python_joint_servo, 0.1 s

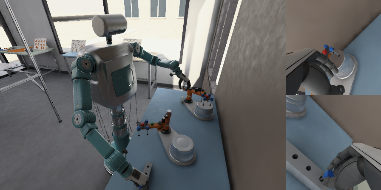R joints 29 32 -17 53 56 -44 -32, 535 -400 83, 0 0 -100, 96 26 0, 14, tips 16 30 125, 21 61 125, 4 57 126. L joints 11 57 -14 114 35 -71 42, 449 390 254, 0 0 -100, -98 -21 0, 31, tips 15 -24 124, 22 -70 126, 4 -70 125. Torso joints 460. Base. Camera 761 -677 852, -49 70 -53, 83 56 -3
right.servo_j([0.506, 0.562, -0.302, 0.932, 0.981, -0.770, -0.558])
right.gripper.move(0.014)
right.move_thumb(0.016, 0.030, 0.125)
right.move_index(0.021, 0.061, 0.125)
right.move_middle(0.004, 0.057, 0.126)
left.servo_j([0.193, 0.994, -0.246, 1.982, 0.603, -1.243, 0.731])
left.gripper.move(0.031)
left.move_thumb(0.015, -0.024, 0.124)
left.move_index(0.022, -0.070, 0.126)
left.move_middle(0.004, -0.070, 0.125)
torso.move(0.460)
base.move(0.000, 0.000, 0.000)

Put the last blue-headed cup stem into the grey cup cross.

right.servo_j([0.507, 0.561, -0.302, 0.929, 0.982, -0.769, -0.560])
right.gripper.move(0.000)
right.move_thumb(0.015, 0.031, 0.124)
right.move_index(0.021, 0.058, 0.125)
right.move_middle(0.004, 0.056, 0.125)
left.move_thumb(0.015, -0.023, 0.124)
left.move_index(0.021, -0.070, 0.126)
